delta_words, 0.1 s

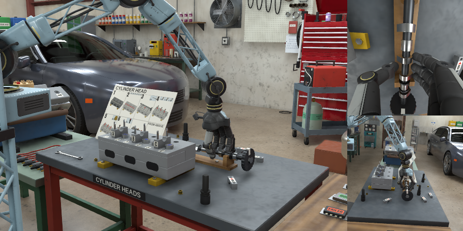R 176 464 1454, 8 99 10, 63 -13 77, 31, tips 0 -29 176, 30 25 178, 0 25 178, -30 33 178. Camera 524, 0 21 98, 100 0 0

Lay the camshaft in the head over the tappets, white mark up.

R right 0 close 9t500505500i500495500m500495500r500500501
